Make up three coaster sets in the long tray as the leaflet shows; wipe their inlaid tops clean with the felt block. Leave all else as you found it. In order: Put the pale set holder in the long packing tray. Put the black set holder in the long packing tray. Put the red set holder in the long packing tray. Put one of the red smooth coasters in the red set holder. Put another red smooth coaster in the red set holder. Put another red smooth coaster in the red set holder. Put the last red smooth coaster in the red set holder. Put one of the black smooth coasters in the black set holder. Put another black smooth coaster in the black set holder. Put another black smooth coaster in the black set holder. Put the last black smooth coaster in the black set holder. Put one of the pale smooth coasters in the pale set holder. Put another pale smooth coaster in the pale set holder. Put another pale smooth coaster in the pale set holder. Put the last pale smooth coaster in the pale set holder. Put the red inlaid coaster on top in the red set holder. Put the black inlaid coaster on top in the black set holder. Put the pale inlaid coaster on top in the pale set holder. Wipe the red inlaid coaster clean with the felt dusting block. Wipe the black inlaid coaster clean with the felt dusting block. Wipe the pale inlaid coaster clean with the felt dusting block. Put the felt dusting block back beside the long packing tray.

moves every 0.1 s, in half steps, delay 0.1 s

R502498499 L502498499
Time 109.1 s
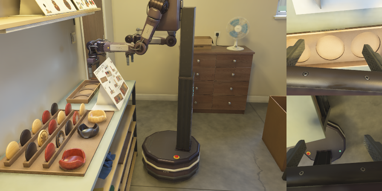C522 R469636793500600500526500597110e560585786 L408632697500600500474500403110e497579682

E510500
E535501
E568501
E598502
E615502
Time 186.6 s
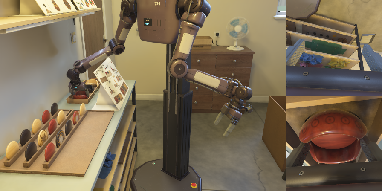C522 R384666673504588547400500509096e457573666 L598657526455589494513500401110e544580543

hold
hold
R504486499
R503472497500500500506
R503450493498504502500
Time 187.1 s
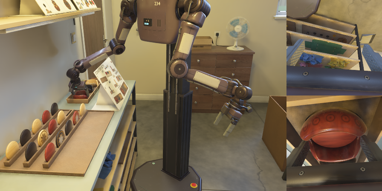C522 R384664673504588547400500509096e457574667 L598657526455589494513500401110e544580543

R502434483495508505500
R507442466490516512500
R507462447485524517500
R503476438484528520500
R498482435484528520500
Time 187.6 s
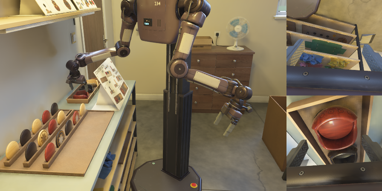C522 R385651664501592538403491523102e466578665 L598657526455589494513500401110e544580543

R494484436484528520500
R490482437484528522500
R486480435482528522500
R482478434482528520500
R473476434484528520500
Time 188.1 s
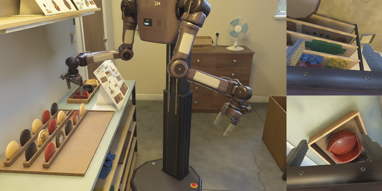C522 R382646646490597524416479551102e472582657 L598657526455589494513500401110e544580543

R467474431484526520500
R465476432482526520500
R463478432482528522500
R463484434484528522500
R461488435484526520500
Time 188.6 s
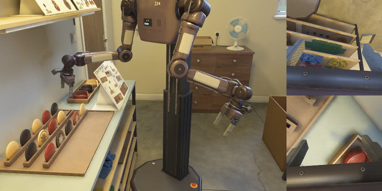C522 R372640627476596512438475574102e470583651 L598657526455589494513500401110e544580543

R463496434482526520500
R467498433482526522500
R476500438484528522500
R485500438482528520500
R500502443482526520500
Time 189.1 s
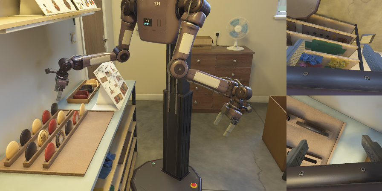C522 R363639608460592506465479591102e465582647 L598657526455589494513500401110e544580543

R515502446484526522500
R536504449484528522500
R560504454482528520500
R582504462484524520500
R596504469485522517500
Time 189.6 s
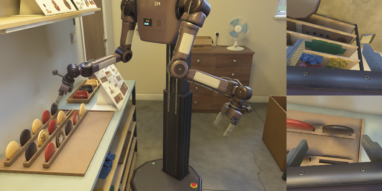C522 R373641594444583504493491599102e469583649 L598657526455589494513500401110e545580543

R594502480489520515500
R581502487492516510500
R556502492495510507500
R534502497497506505500
R515500501
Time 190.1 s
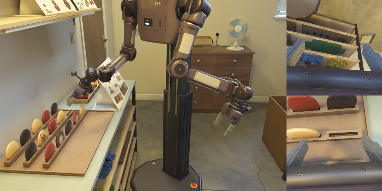C522 R394642589436577505508499600102e476583654 L598657526455589494513500401110e544580543

R504498501
hold
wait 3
R498500502
hold
hold
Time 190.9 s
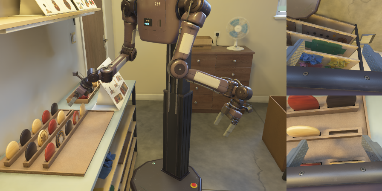C522 R394642589436577506508500600102e477583654 L598657526455589494513500401110e544580543

hold
B503502500
B511508500
R500500500 B522517499
B532526499
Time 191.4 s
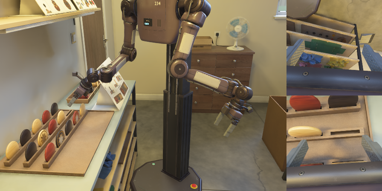C522 R394642587436577505508500600102e476583652 L598656523455589494513500401110e544580541

B540532499
B545535499
B547536499
B545535499
B540531499
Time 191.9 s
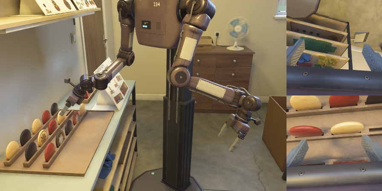C522 R391642556436577506509500600102e474583624 L595657491455589495513500401110e542580513

B532525499
B522517499
B511508499
hold
hold
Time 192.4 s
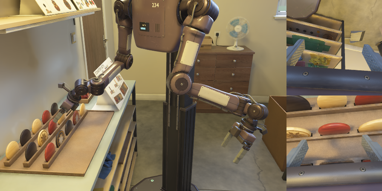C522 R390642540436576506509499600102e473583605 L593657475455589495512501401110e540580493

hold
hold
hold
hold
hold
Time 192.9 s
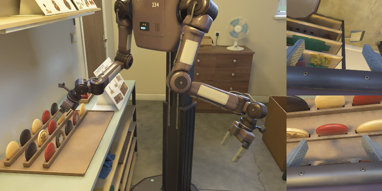C522 R390642541436577506509500600102e473583605 L593657476455589495512500401110e540580494

hold
hold
R500500502
R494510499
R485524499
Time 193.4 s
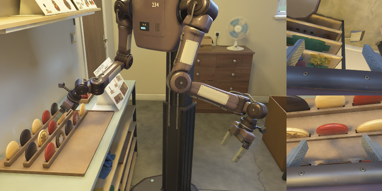C522 R390642541436577506509500600102e473583605 L593657476455589494512500401110e540580493

R473548500
R463564500
R462562502
R468550503
R480530504
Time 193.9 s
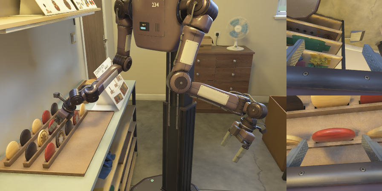C522 R381656541436577506509500600102e472584598 L593657476455589494512500401110e540580493

R491514504498498500460
R497506503500498500460
R498502502500500500460
hold
R500500500500500500460
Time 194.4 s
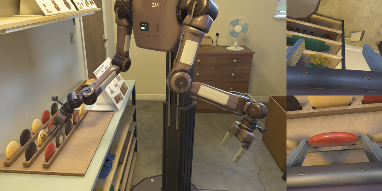C522 R378660541436577506509500600091e470584596 L593657476455589494512500401110e540580493

R500500500500500500460
R502500502500500500490
R502500502500500500490
R502500502500500500490
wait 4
R500484502
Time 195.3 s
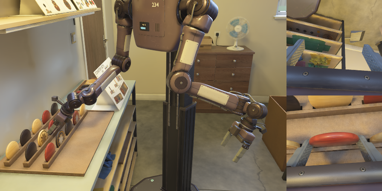C522 R378660541436576506509500600086e470584596 L593657476455589494512500401110e540580493

R500464502
R500434502
R501412506500500500500e493494534
R500402520503494495500
R503412542508488490500
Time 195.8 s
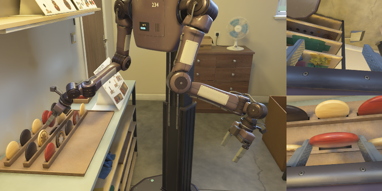C522 R379644542436577505508499600086e470584601 L593657476455589494512500401110e540580493

R504442565511480485500
R504472581514474482500
R503492587518472480500
R505500587518472480500
R506502589516474480500
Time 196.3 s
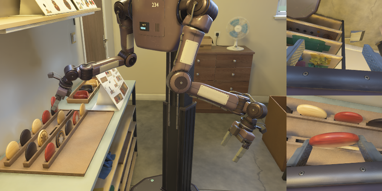C522 R379634564450587504482485597086e481581613 L593657476455589494512500401110e540580493

R506500589516474480500
R508502588518472480500
R508502588518472480500
R506504591518474480500
R506504589516474480500
